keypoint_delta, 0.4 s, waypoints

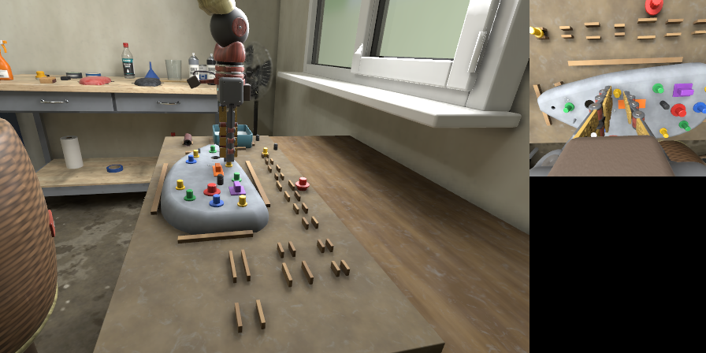R -78 231 697, 0 100 1, 23 1 -97, 23. Base. Camera 326, 2 39 92, 100 -5 0

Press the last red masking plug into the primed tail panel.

R659500469499501504501501495
